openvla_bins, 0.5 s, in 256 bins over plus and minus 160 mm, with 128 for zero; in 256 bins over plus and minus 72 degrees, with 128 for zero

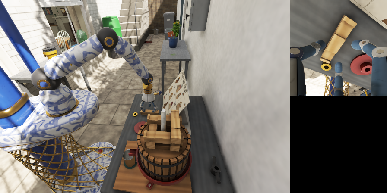R 30 90 964, 7 81 58, -15 59 -80, 62, tips 0 -39 146, 34 19 147, -33 19 147. Base. Camera 701, -8 -81 -58

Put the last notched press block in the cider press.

129 153 144 128 129 127 112 128 128 128 128 128 128 128 128 128 128 128 128
